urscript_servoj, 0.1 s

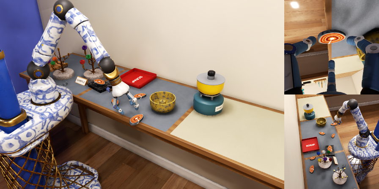R joints 41 27 -35 124 56 18 -85, 208 -448 927, 13 -38 -92, 77 -55 33, 76, tips 0 -46 147, 40 23 146, -40 23 146. Torso joints 549. Base. Camera -694 -1073 1631, 74 45 -50, 50 -86 -3
servoj([0.7206, 0.4658, -0.6172, 2.1573, 0.9842, 0.3077, -1.4802])
rq_move(118)
set_thumb([0.000, -0.046, 0.147])
set_index([0.040, 0.023, 0.146])
set_middle([-0.040, 0.023, 0.146])
set_torso([0.549])
set_base([0.000, 0.000, 0.0000])

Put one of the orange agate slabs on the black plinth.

servoj([0.6648, 0.5698, -0.7154, 2.0401, 0.8699, 0.4779, -1.3324])
set_base([0.000, 0.000, -0.0001])
